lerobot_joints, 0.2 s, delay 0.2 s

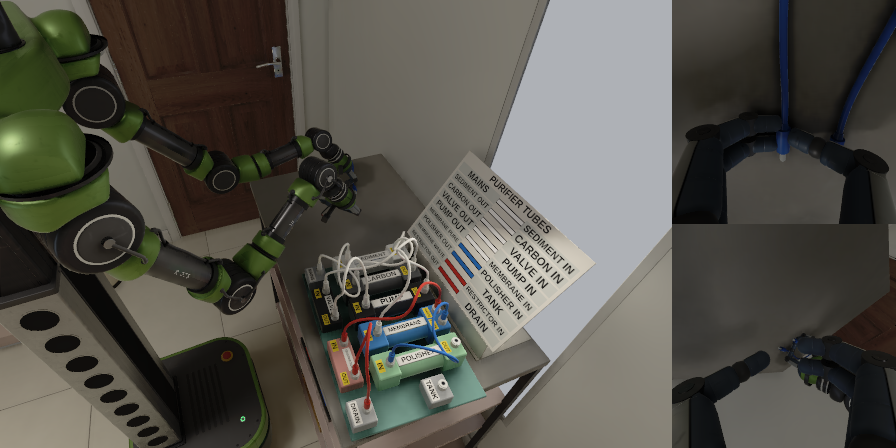R joints -25 22 100 -14 -89 -97, 614 64 986, 20 57 -80, -67 67 31, 27, tips 0 -23 130, 12 21 131, -12 21 131. L joints 8 31 65 19 -59 151, 721 282 848, 2 -1 -100, 96 -29 2, 6, tips 0 12 126, 12 -10 129, -12 -12 129. Torso joints 627. Base. Camera 249 -732 1757, 30 65 -70, 91 -40 1
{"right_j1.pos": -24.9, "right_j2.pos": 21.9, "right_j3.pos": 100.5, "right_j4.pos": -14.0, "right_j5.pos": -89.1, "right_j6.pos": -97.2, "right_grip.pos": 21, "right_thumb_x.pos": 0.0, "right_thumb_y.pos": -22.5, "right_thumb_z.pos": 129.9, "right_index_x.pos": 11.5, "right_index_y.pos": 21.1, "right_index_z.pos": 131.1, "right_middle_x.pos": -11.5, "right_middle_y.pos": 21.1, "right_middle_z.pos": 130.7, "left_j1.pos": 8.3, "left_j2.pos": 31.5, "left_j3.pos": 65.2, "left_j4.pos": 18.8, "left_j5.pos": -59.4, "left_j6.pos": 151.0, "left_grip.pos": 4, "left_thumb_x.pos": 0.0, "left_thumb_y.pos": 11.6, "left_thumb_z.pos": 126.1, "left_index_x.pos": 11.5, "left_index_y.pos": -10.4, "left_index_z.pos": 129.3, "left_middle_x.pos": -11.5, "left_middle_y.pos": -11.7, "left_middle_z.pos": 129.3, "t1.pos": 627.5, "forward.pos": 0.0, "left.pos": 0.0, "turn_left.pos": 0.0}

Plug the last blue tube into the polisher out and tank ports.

{"right_j1.pos": -24.8, "right_j2.pos": 21.9, "right_j3.pos": 100.6, "right_j4.pos": -14.0, "right_j5.pos": -89.2, "right_j6.pos": -97.3, "right_grip.pos": 21, "right_thumb_x.pos": 0.0, "right_thumb_y.pos": -22.6, "right_thumb_z.pos": 129.8, "right_index_x.pos": 11.5, "right_index_y.pos": 21.2, "right_index_z.pos": 131.0, "right_middle_x.pos": -11.5, "right_middle_y.pos": 21.3, "right_middle_z.pos": 130.7, "left_j1.pos": 8.3, "left_j2.pos": 31.2, "left_j3.pos": 69.4, "left_j4.pos": 18.5, "left_j5.pos": -62.6, "left_j6.pos": 152.3, "left_grip.pos": 0, "left_thumb_x.pos": 0.0, "left_thumb_y.pos": -3.8, "left_thumb_z.pos": 115.5, "left_index_x.pos": 11.5, "left_index_y.pos": 3.4, "left_index_z.pos": 121.5, "left_middle_x.pos": -11.5, "left_middle_y.pos": 2.6, "left_middle_z.pos": 121.5, "t1.pos": 627.5, "forward.pos": 0.0, "left.pos": 0.0, "turn_left.pos": 0.0}
